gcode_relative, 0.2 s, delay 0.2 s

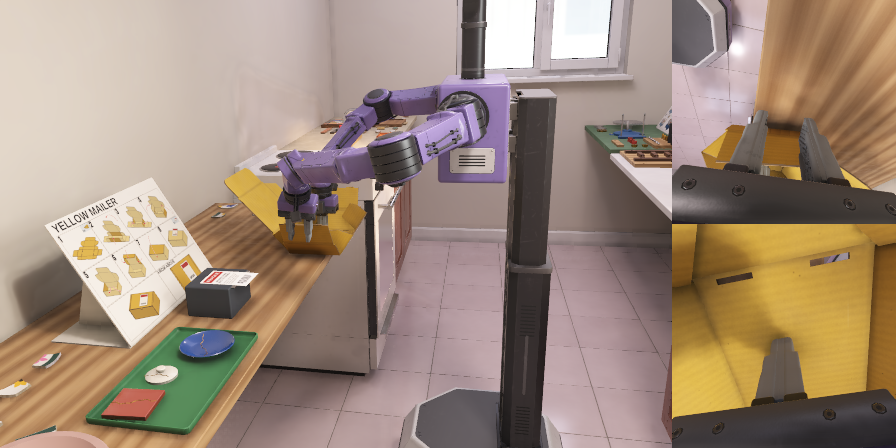R 492 -53 855, 1 0 -100, -100 0 -1, 0. L 476 237 950, 12 -37 -92, 99 5 11, 35. Base. Camera 29 1652 1439, 23 -93 -30, -97 -23 -5

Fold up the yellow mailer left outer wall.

T2 G91 G1 X6.4 Y-37.2 Z3.8 A5.7 B1.8 C-0.2 S82.1
